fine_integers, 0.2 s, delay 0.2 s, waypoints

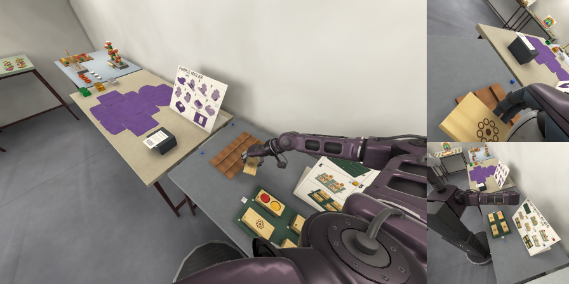R 395 -305 102, 0 0 -100, 65 76 0, 47, tips 13 8 104, 20 68 105, 5 68 105, -8 36 47, -18 36 42. Base. Camera 124 -29 647, 62 -22 -75, -33 -94 0
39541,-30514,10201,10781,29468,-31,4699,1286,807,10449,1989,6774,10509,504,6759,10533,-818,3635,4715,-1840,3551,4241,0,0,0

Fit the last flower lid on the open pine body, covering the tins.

32023,-29318,10164,-643,31393,-41,3170,1386,2509,10250,1927,5883,10413,460,5776,10340,-813,3563,4763,-1817,3555,4229,-1,-38,11
